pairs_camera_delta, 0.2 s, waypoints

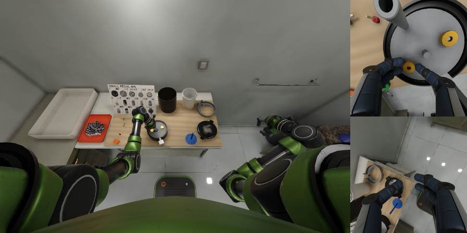R 498 65 673, 15 23 96, 45 85 -27, 24, tips 0 -21 145, 12 20 146, -12 20 146. L -195 113 983, -6 51 86, 91 38 -17, 24, tips 0 22 145, 12 -19 146, -12 -20 146. Base. Head 0 58. Camera 1822, 0 -53 -85

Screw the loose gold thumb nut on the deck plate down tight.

R: position x=+0 y=+0 z=+0 grip=+1 thumb thumb_x=+0 thumb_y=+0 thumb_z=+0 index index_x=+0 index_y=+0 index_z=+0 middle middle_x=+0 middle_y=+0 middle_z=+0 | L: position x=+1 y=+0 z=+0 rotation rx=-0.1 ry=-19.7 rz=-32.5 grip=+7 thumb thumb_x=+0 thumb_y=+4 thumb_z=+0 index index_x=+0 index_y=-3 index_z=+0 middle middle_x=+0 middle_y=-4 middle_z=+0 | base forward=+0 left=-1 turn_left=+0.0
